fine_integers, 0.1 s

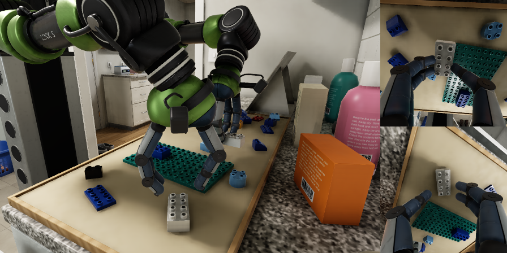R 638 -227 75, -4 -2 -100, -83 -56 4, 43, tips 0 -31 145, 12 30 146, -12 30 146. L 626 -5 78, 0 5 -100, -3 -100 -5, 26, tips 0 21 145, 12 -22 146, -12 -22 146. Base. Camera 794 -476 251, -46 84 -30, 88 48 0
63846,-22731,7468,27404,-14583,-320,4347,0,-3091,14496,1152,2967,14634,-1151,2966,14634,62584,-460,7796,-30917,543,-62,2555,0,2061,14452,1151,-2192,14623,-1152,-2215,14619,0,0,0

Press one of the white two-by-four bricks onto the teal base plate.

63849,-22767,7465,27401,-14582,-314,4330,0,-3114,14500,1152,2934,14642,-1151,2934,14642,56903,-5016,7820,-30844,949,43,1061,0,-110,13512,1152,-344,14016,-1151,-369,14017,-2,-7,4
